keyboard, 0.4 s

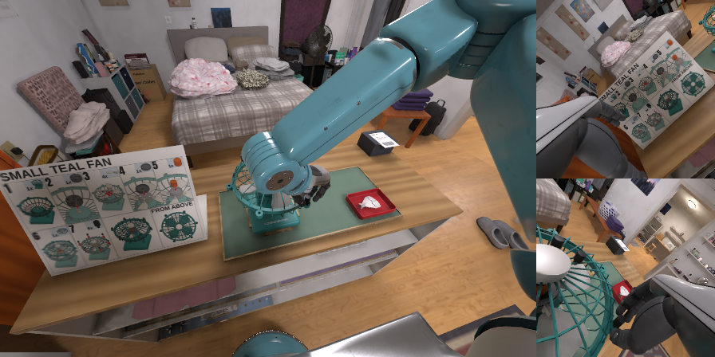R 98 352 272, 8 100 5, 85 -9 53, 20, tips 15 30 124, 24 65 125, 7 65 125. L -467 232 25, 0 100 0, 25 0 -97, 96, tips 15 12 123, 21 -106 124, 4 -106 125. Base. Head -14 46. Camera 549, 0 72 70, 100 0 0

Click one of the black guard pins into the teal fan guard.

R> a1 r4 w2
